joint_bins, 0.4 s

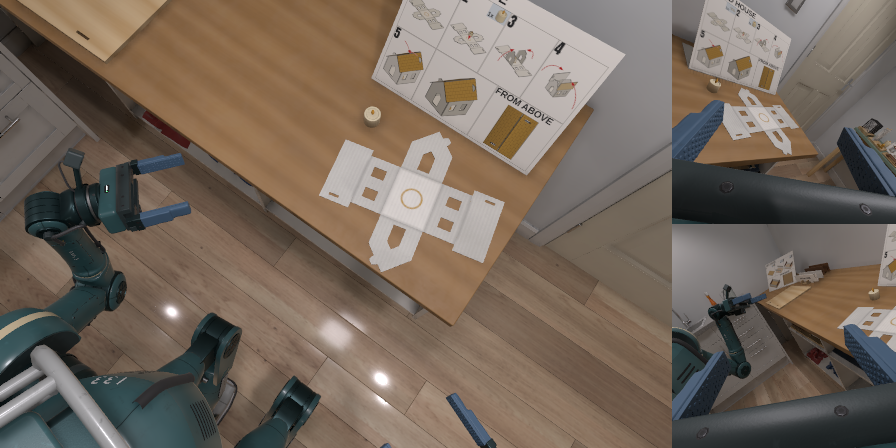R joints -17 51 63 121 -39 81 -23, 293 -338 1063, 44 89 -7, 86 -44 -26, 110. L joints 21 15 19 144 -114 84 16, 413 177 1029, 74 -67 -7, -60 -70 39, 110. Torso joints 250. Base. Camera 298 -197 1765, 25 15 -96, 52 -86 0

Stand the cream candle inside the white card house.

128 128 129 130 128 127 129 255 127 128 130 128 130 128 127 255 128 163 89 119
